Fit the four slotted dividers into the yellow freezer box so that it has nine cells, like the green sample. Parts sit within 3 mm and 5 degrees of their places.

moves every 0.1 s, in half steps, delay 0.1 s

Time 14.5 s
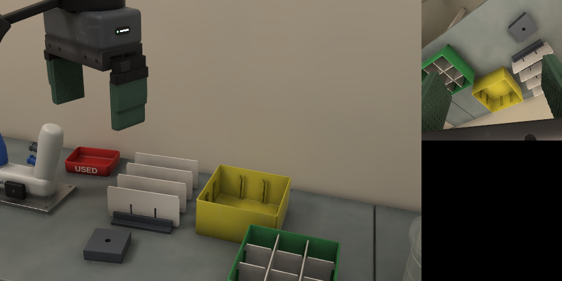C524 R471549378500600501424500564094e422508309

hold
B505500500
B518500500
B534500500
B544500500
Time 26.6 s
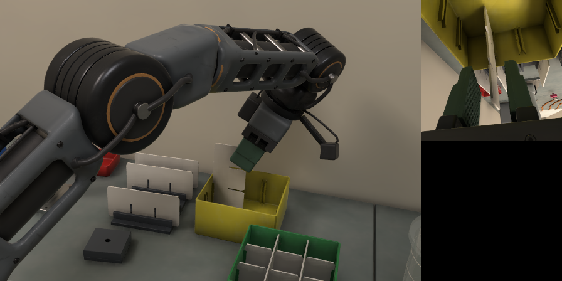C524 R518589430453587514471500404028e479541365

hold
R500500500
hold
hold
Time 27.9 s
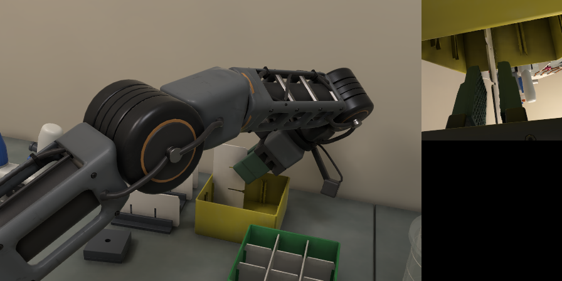C524 R518595430433571521471500404016e486552365

hold
R500498500500500500484
hold
R500500500
hold
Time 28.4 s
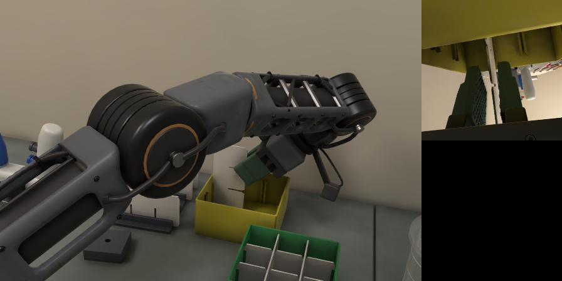C524 R518595430432571521471500404011e487552365

hold
hold
hold
hold
R500478500499500499500
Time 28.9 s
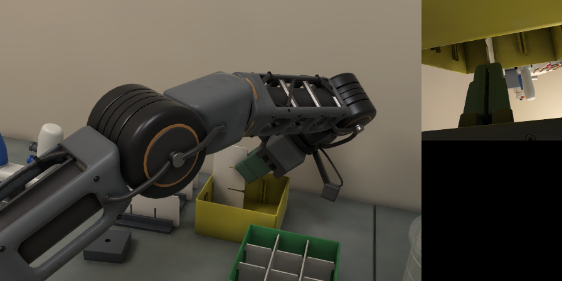C524 R518595430432571521471500404001e487552366

R501456501497500491500
R500446500492500474500
R500448500487500457500
R497458500484500446500
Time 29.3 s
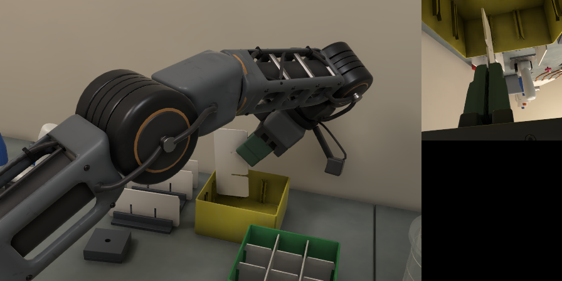C524 R518584430447583516471500404001e482545365

R497472500481500440500
R499482501481500440500
R499488501483500439500
R500496500481498437500
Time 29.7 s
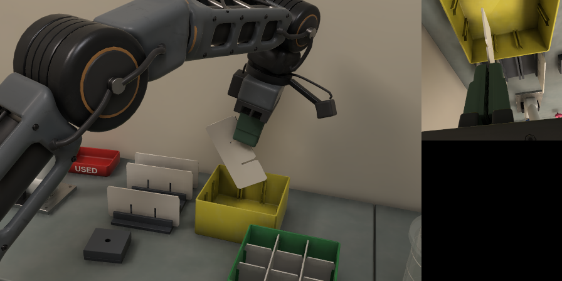C524 R518580430489599504470500405001e468531363

R499500499480498439500
R500508500480500439500
R500512500481500437500
R499512501483500439500
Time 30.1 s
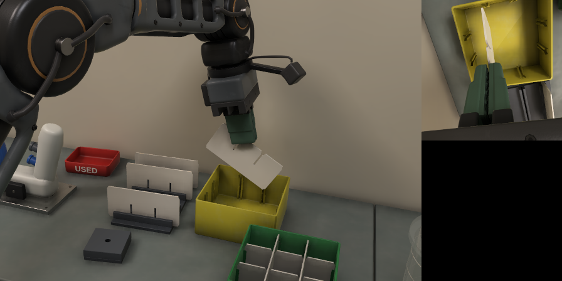C524 R517581430536593489470500404001e457525363

R499512501483500442500
R499508501485500453500
R499506501489500466500
R500502500493500482500
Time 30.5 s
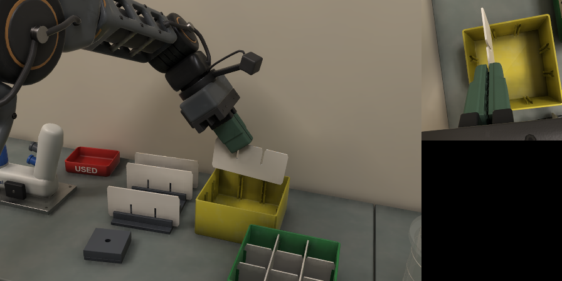C524 R517583430566573480470500404001e452525365

hold
R501500499
hold
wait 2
R500504500
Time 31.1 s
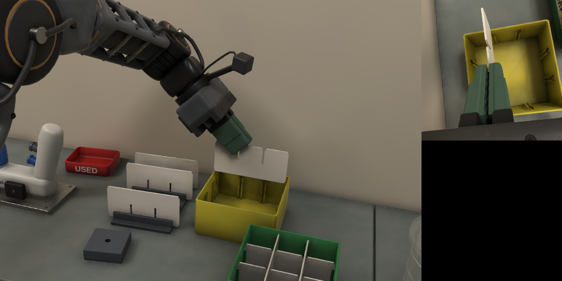C524 R517584430567571479470500404001e451525366

R500510500
R500516500
R500518500
R499520499
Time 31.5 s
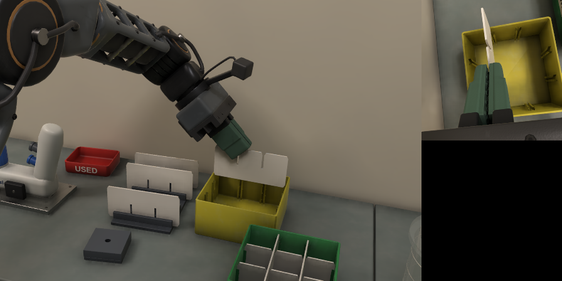C524 R517587430567571479470500404001e452526366

R499522499
R500524500
R500526500
R500528500
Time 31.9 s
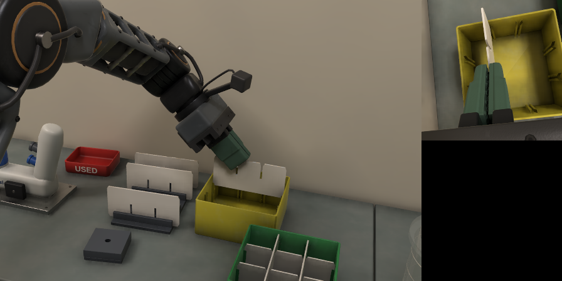C524 R517592430567571479470500405001e452527368

R500530500
R500532500
R501530499
R500524500
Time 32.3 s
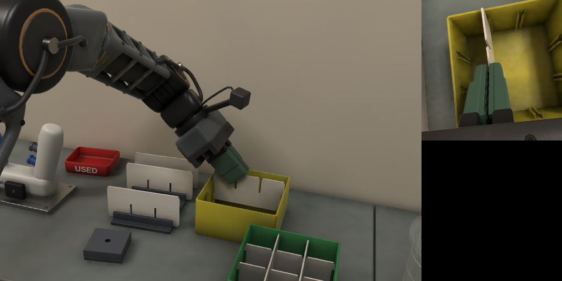C524 R517599430567571479470500405001e453529370

R500518500
R500510500
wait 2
R500502500500500500519
hold
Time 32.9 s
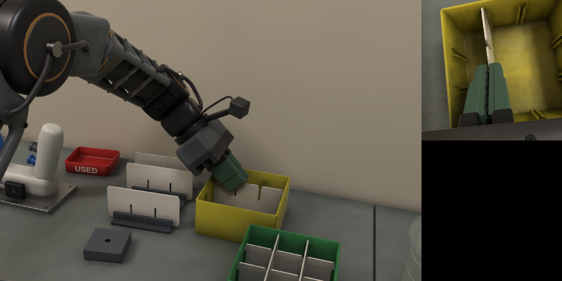C524 R517601430567571479470500405001e453529370

hold
hold
hold
hold
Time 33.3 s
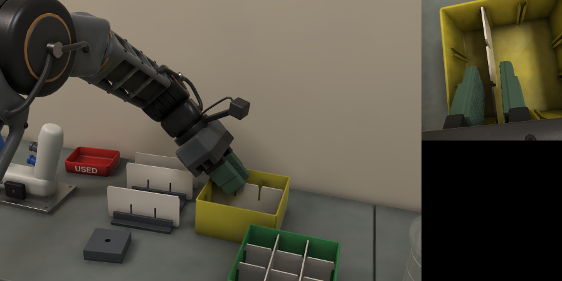C524 R517601430567571479470500405020e453529370

R500488500501500501508
R497466500501500507500
R489462503505500523500
R477476508512498544500
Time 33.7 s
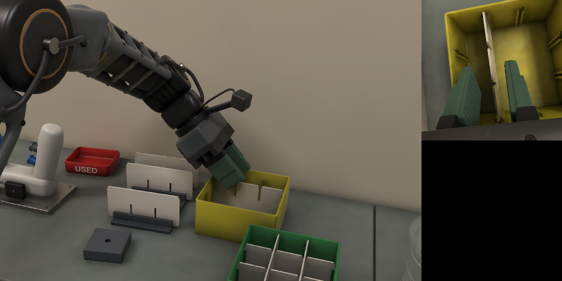C524 R516596430561576481470500404028e453527368

R469492511516496560500
R464498512517496567500
R463502514517496567500
R463502514517496567500
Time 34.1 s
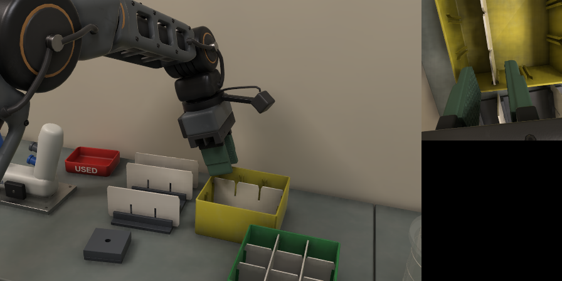C524 R508595433520598493474498403028e457527365

R462498512519496568500
R462496512519496568500
R466496511516496560500
R474498508512498547500
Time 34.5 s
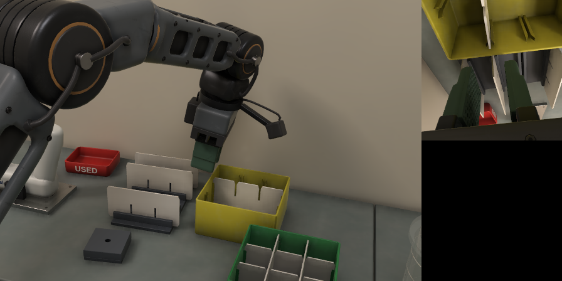C524 R500594436472596506478500402028e465531365

R483498505508498531500
hold
hold
hold
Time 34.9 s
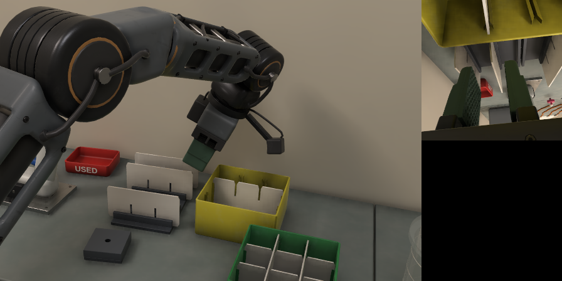C524 R498594436459591509479501402028e467533366

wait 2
R486510503
R473518507499500501488
R470524507
R474528505
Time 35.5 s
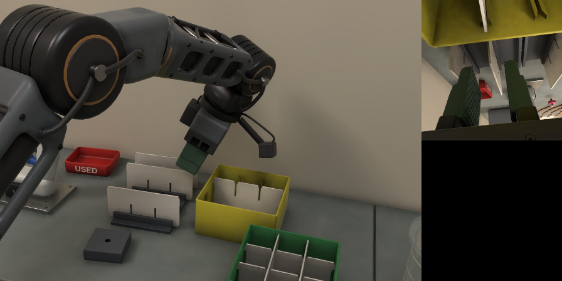C524 R494597437459591509479500402028e466532367

R480528503
R490524501
R496514501
hold
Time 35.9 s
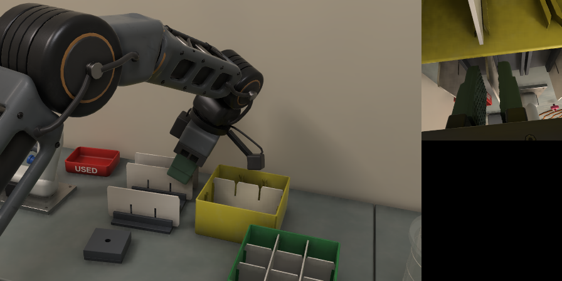C524 R491602438458591509479500402016e465532367

hold
R501500499501500499484
hold
R500498500
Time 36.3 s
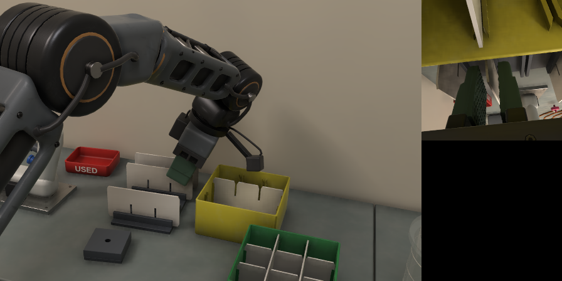C524 R491602438459591509479500402012e465532367

hold
hold
R500500500
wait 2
R500478500
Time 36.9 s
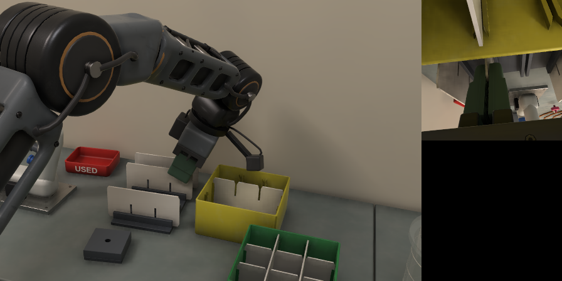C524 R491602438459591509479500402001e465532367

R500454500
R501424499499500496500
R504406496496502487500
R511412489492502469500
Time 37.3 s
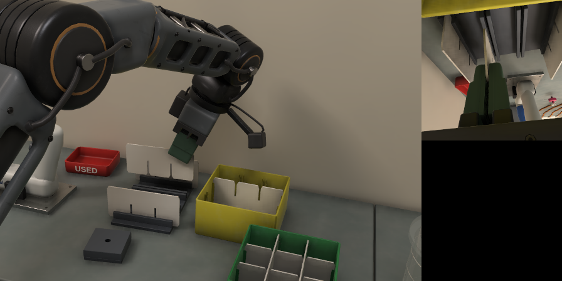C524 R491587438463593508478500402001e462528364

R519432482487502452500
R523446481484502443500
R523454481484502440500
R522464479484502440500
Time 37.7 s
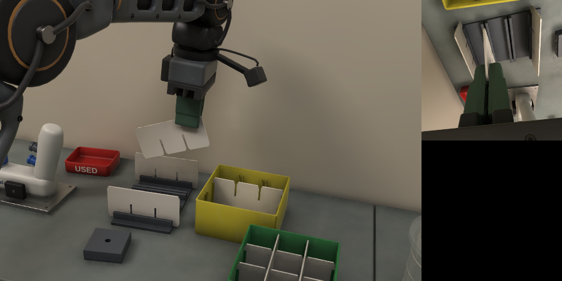C524 R496574433503600498476499403001e454522360

R522472479483502439500
R522482479483502439500
R522490479484502440500
R522500479485502439500
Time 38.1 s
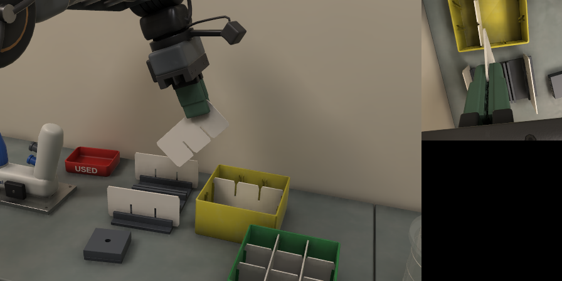C524 R500569429547587485473498404001e446518357

R520508481485502439500
R517512480484502440500
R517516480484502443500
R513514485488502453500
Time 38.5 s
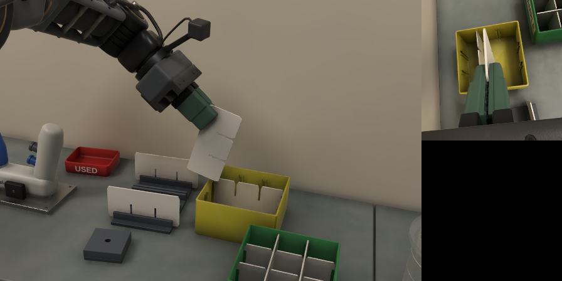C524 R504572424579556476471500404001e443518359

R509508492491500467500
R504504496495500483500
hold
hold
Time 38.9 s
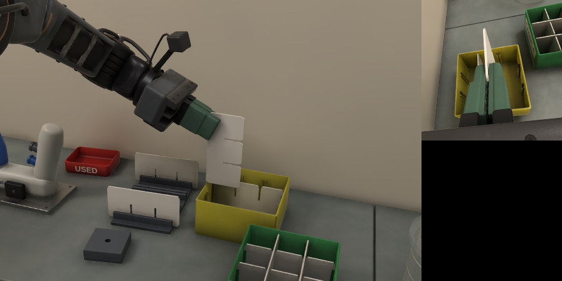C524 R506573423587542474471500404001e443520361

hold
R501504499
R501510499
R500518500
R500522500
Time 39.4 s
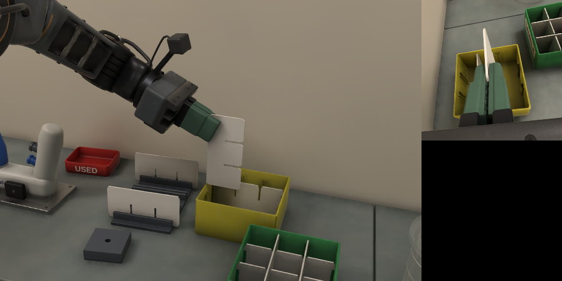C524 R506575423587542473471500404001e443520361

R500524500
R500526500
R500530500
R499534499
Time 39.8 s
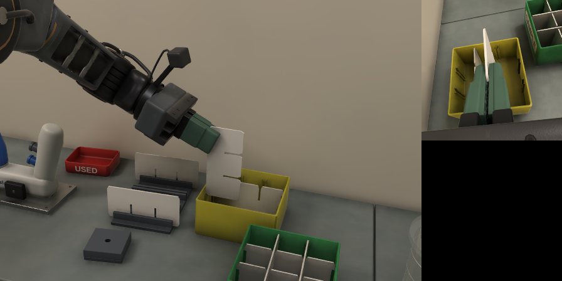C524 R506580423587542473471500404001e443521363

R499536499
R499536501
R499530501
R497522500
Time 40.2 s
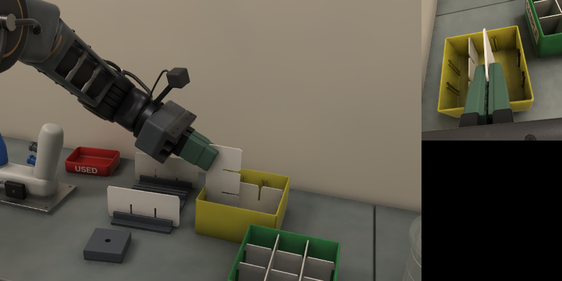C524 R505588423587542473471500404001e444524366

R497510500
hold
hold
R500500500500500500527
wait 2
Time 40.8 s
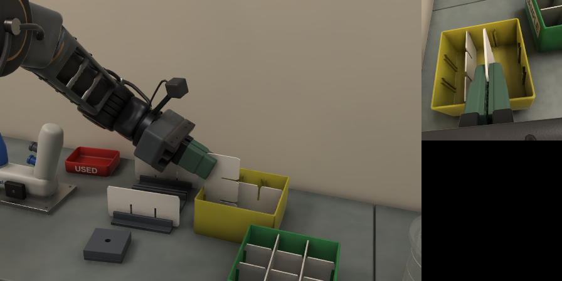C524 R505590423587542473471500404001e444524367

hold
hold
hold
hold
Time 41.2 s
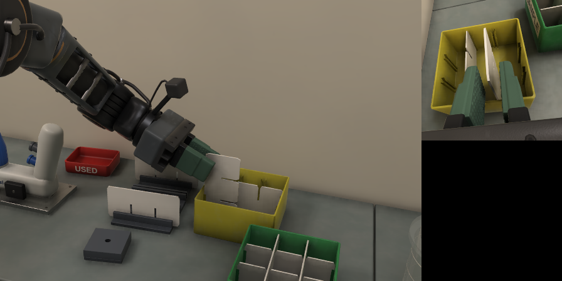C524 R505590423587542473471500404028e444524367

hold
R501500499500500503500
R504498499504500516500
R506498497511502531500
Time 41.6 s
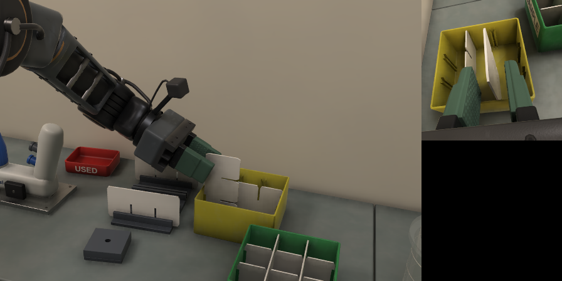C524 R505590423585547474471500404028e444523366

R507498496515502550500
R510498496519502563500
R513496496521500568500
R511496497523500570500
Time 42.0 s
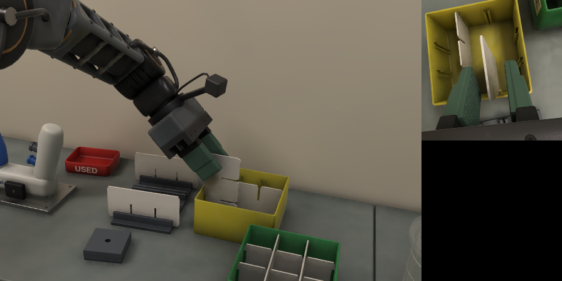C524 R508590422556581482470500405028e448519358

R511498497523502570500
R511500497522500568500
R513502496522500568500
R513502496523500570500
